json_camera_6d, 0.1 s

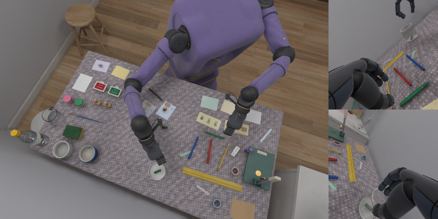R -26 206 816, 6 44 89, 42 80 -43, 30, tips 16 17 106, 26 63 107, 7 63 107. L 317 93 898, -5 50 86, 34 -80 49, 29, tips 17 -18 106, 26 -63 107, 7 -63 107. Camera 1008, -1 -33 -94
{"right": {"position": [-0.026, 0.206, 0.816], "rotation": [0.904, -0.405, 0.135, 0.422, 0.800, -0.426], "gripper": 0.030, "thumb": [0.016, 0.017, 0.106], "index": [0.026, 0.063, 0.107], "middle": [0.007, 0.063, 0.107]}, "left": {"position": [0.317, 0.093, 0.898], "rotation": [-0.938, -0.322, 0.128, 0.342, -0.804, 0.486], "gripper": 0.029, "thumb": [0.017, -0.018, 0.106], "index": [0.026, -0.063, 0.107], "middle": [0.007, -0.063, 0.107]}}

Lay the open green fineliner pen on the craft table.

{"done": true}
